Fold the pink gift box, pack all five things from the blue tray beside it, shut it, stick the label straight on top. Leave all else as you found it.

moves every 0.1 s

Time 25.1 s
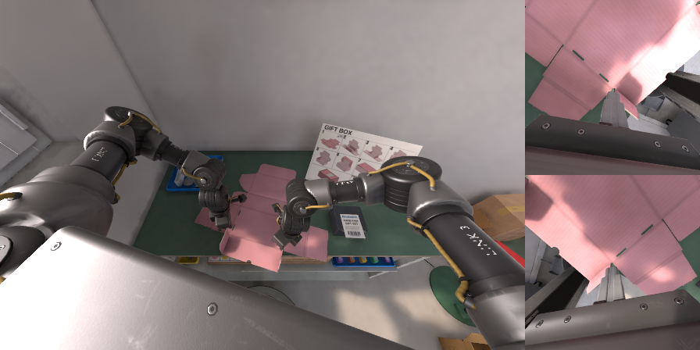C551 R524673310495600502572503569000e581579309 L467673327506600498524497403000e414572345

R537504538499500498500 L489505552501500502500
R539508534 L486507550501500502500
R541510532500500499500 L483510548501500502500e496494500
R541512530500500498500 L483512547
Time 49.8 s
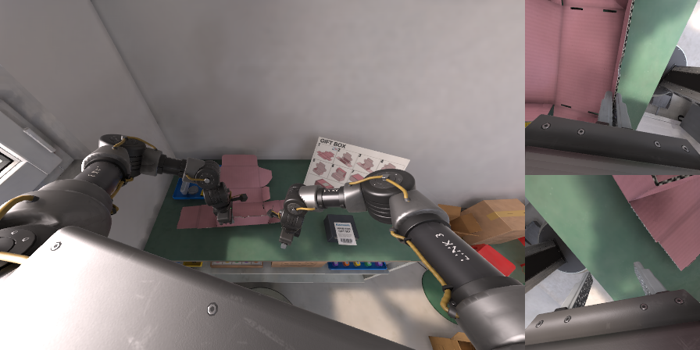C551 R528694319500600500534500594074e575588307 L468685335512599499509498400004e406586337

L460507533498469504500e478493493
L457514527499468504500e480498491
L456521521499468503500e481503488
L454526517498469503500
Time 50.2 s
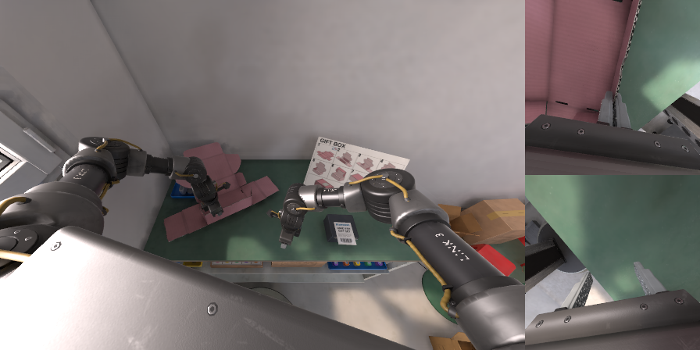C551 R527694319500600500533500594074e575588307 L449691347507600501555497417003e396585334

R499500500 L454527516498469503500
L454527515499469504500
L457527513497469503500
L462524511496468503500
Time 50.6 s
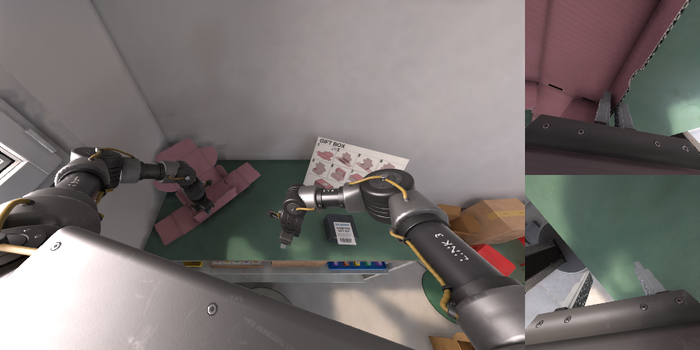C551 R527694320500600501533500594074e574588308 L431700354502600503585500447010e391589329

L470522508496470502500
L481517505497481501500
L488513502497491500500
hold
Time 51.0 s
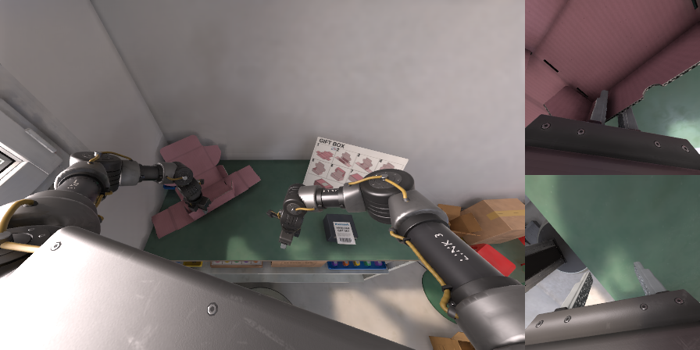C551 R527694320500600501533499594074e574588308 L426702356500600503594501466018e389591328

hold
hold
R497501503
R496496504500499502460 L494510500496502500500
R494486507501498507460 L497506500496509500500
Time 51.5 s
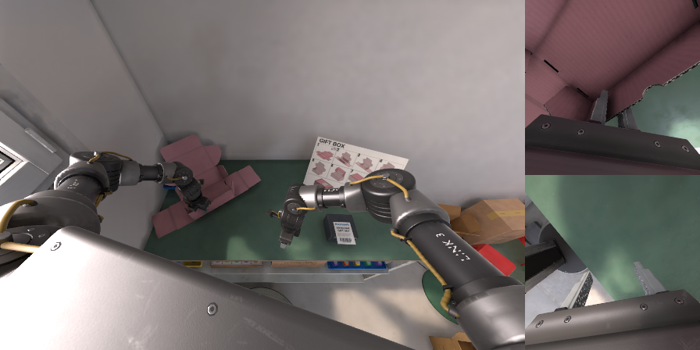C551 R527692320498600501533500595074e575588308 L426702356499600503593502463017e390591328

R492475511503497511460 L501503499497515499500e505497506
R490468514504496513460 L503502498497518499500
R490470514504496513460 L506501497498519499500
R490477513504496512460 L507501496498519499500
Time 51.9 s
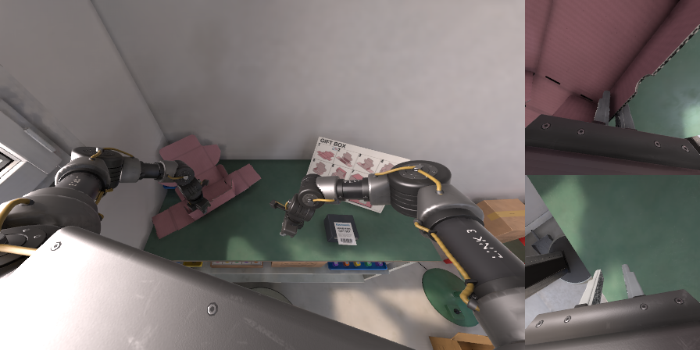C551 R523680324480598506527500596032e587581307 L428701355499600502580502440010e391589328

R491486509503497510466 L507501495498519499500
R495493505e507496499 L507500494498519499500
L508500492499519499500
L510500490499518499500
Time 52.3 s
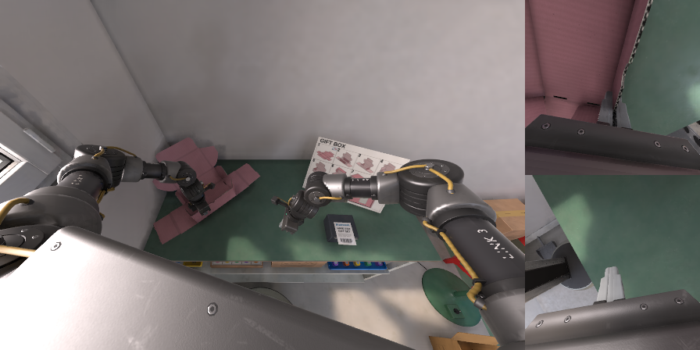C551 R522678326474596507526500597000e591579307 L430702352499600501561501421003e393589330

L514501488499516499500
L521500486500514499500
L526500483500513499500
L530501480500514499500e514504507
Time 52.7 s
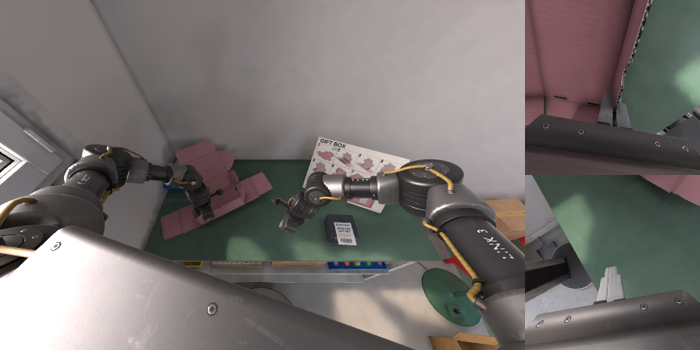C551 R522678326474596507526500597000e591579307 L439702346499600500544501410003e396590331

L532503477499516499500
L535504475499518499500
L537505473499519498500
L538506473500518498500
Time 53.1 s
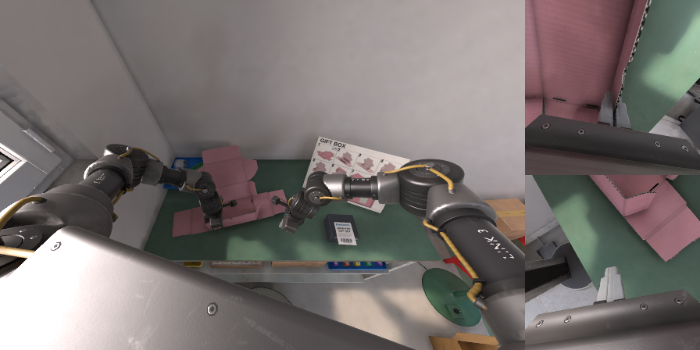C551 R522678326474596507526500597000e591579307 L453702336499600500520501402002e405593334

L538506473500518498500
L538506472499519498500e531511505
L536506473499518499500
L535507474498517499500
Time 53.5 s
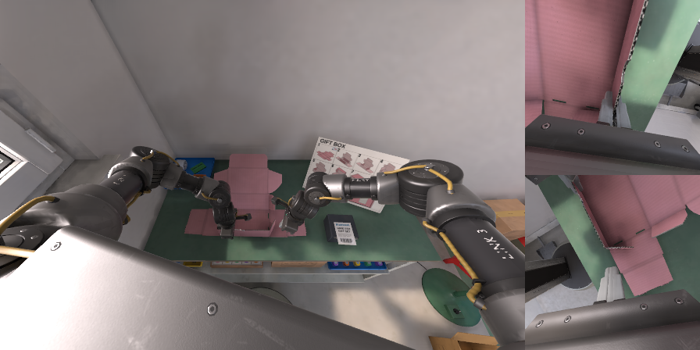C551 R522678326474596507526500597000e591579307 L468703327499600502495502400003e417597337

L531508476498516499500
L527509478498514499500
L522510481498512500500
L516511485497509500500
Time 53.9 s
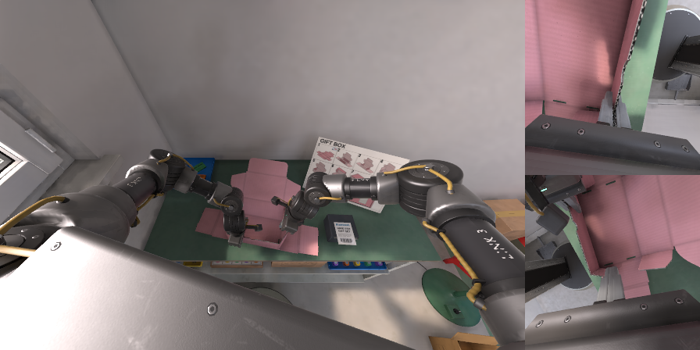C551 R522678326474596507526500597000e591580307 L478703320500600502478502403003e428601338

L510511490497506500500
hold
L502511495
hold
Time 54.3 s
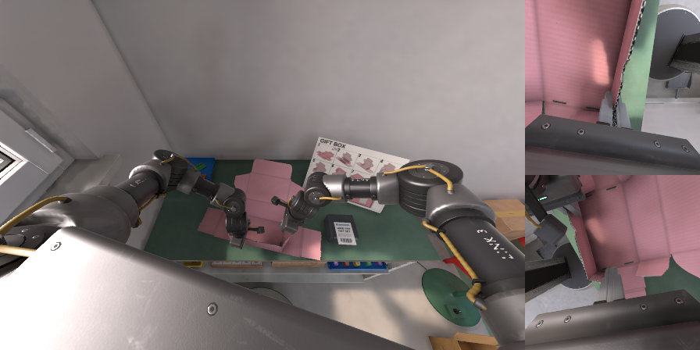C551 R522678326474596507526500597000e591579307 L479704319501600502475502403003e430601338

hold
hold
hold
hold
hold
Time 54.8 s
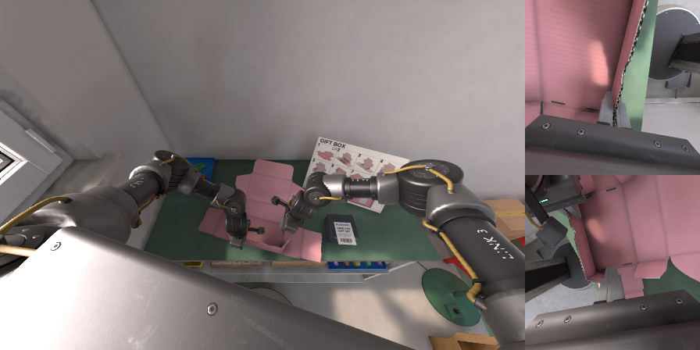C551 R522678326474596507526500597000e591579307 L480704319501600502475502403003e430602337

R492512506
R484525511500499500500
R478536514
R479542514
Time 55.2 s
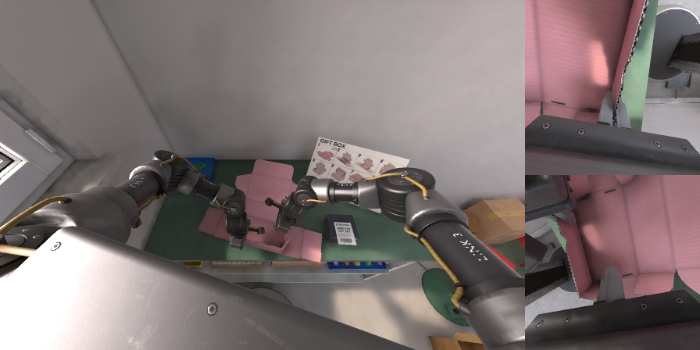C551 R515689330473596507525500597000e583586307 L480704318501600502475502403003e430602337

R485547510
R494546506e473529490
R499538503
R499529502500499500500
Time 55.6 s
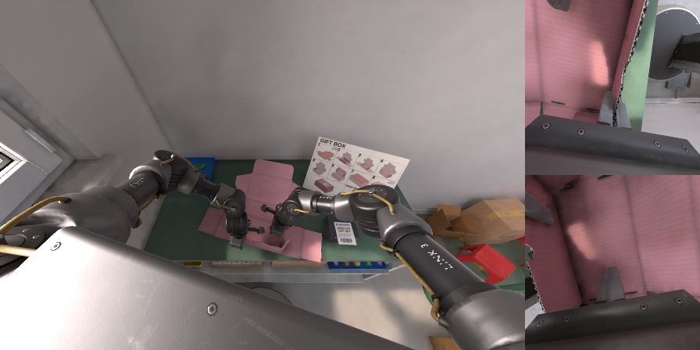C551 R512704333474596507525500597000e571597303 L480704318501600502475502403003e430601337

R499520502e490518489
R500515501
R501512500
R501509500
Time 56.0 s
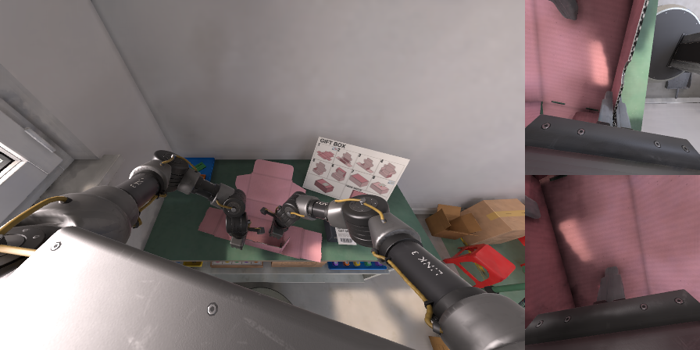C551 R512711333473596506524500597000e567603300 L480704319501600502475502403003e430602337

R501508500 L500504499
R501509501 L500501500498500501523
R501510501 L500500501
hold
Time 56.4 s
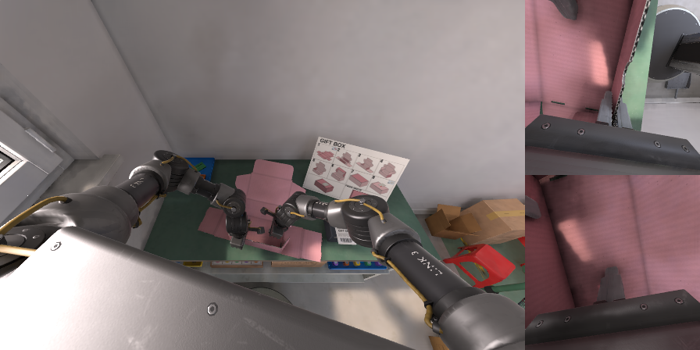C551 R512711333473596506524500597000e567604300 L480704319501600501475501403012e430602338

hold
L500500502
hold
L501501503501500499514
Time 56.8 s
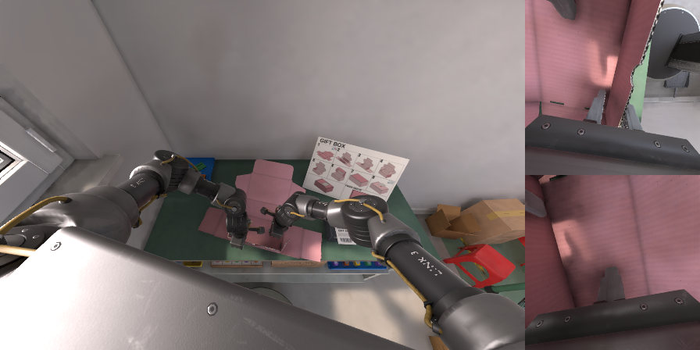C551 R512711333473596506524500597000e567604300 L480704319500600501475501403033e430601338

L505500508506500495500
L509499511511499491504e487501497
L512500510513500488500e482503495
L513502506511501488500
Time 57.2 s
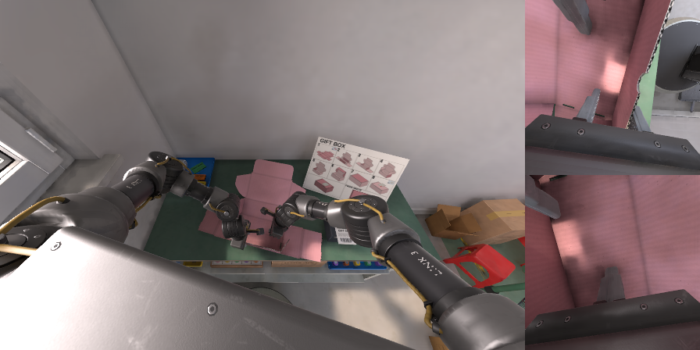C551 R512711334473596506524500597000e567604300 L483703322513598515476518405044e425602337

L513508501501501493500
L513514496491500498486
L511518490484500502500
L506516488484500503500
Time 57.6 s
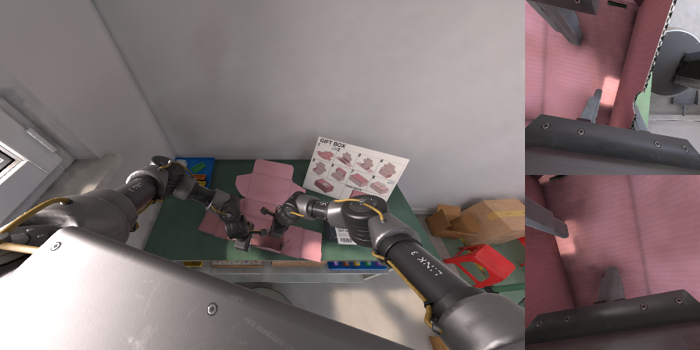C551 R512711333473596506524500597000e567604300 L488709318515599503476507403031e426605335

L502510492489500502500
hold
hold
L500501501499500501470
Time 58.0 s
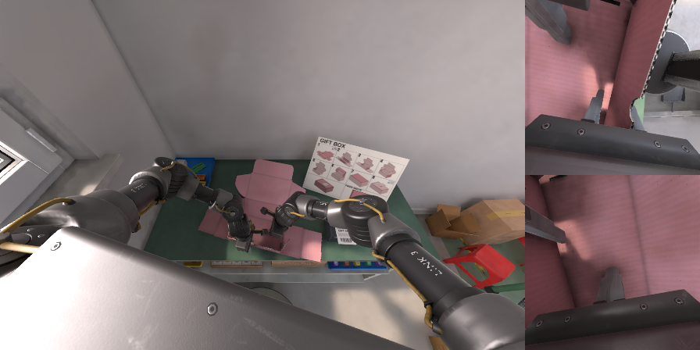C551 R512711334473596506524500597000e567604300 L488710317514599497476501403024e429606335

hold
hold
hold
R501508500500500500540
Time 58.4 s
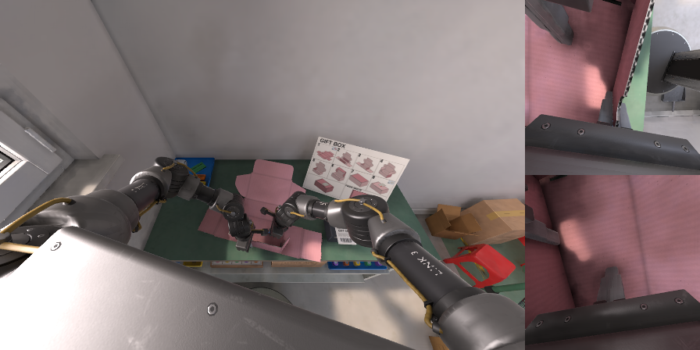C551 R512711333473596506524501597000e567604300 L488710317514599497476501403003e429606335

R502496496500500497540
R503481493499500494540
R506464495499501493540
R510456501498500493540 L500501500
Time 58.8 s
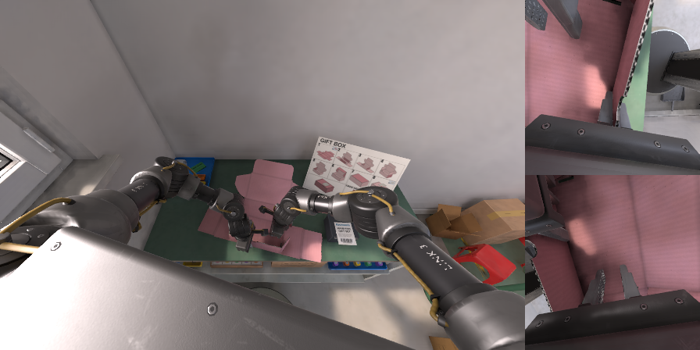C551 R514701330481598505524500597035e570598302 L488710316513599497476500403003e429605334

R517466517498500492540e497470515
R524479534498500492540e484476512
R532489538498500492540e484483508
R538494530497500492529
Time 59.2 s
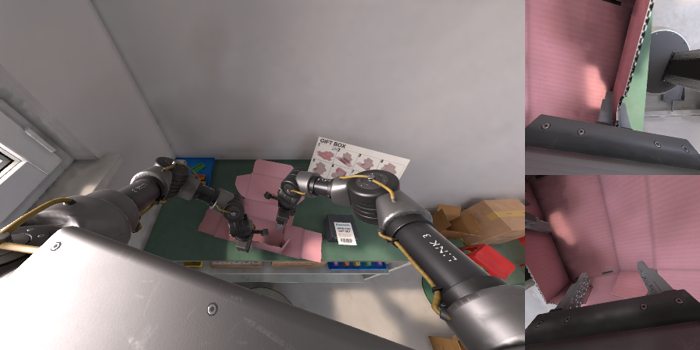C551 R524693343492600502524500597092e567589307 L488710316513599497476500403003e430606334

R537498514498500492500
R531499502499500493500
R519501497499500495500
hold
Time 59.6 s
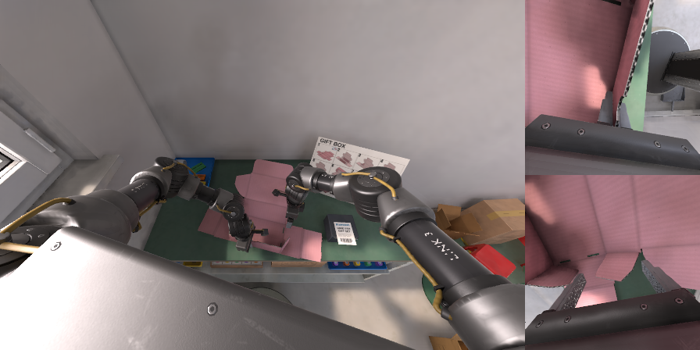C551 R535693344500600500524500597100e567587308 L488710316514599497476500403003e429606334

hold
hold
hold
hold
R498503496 L500504500500500500500
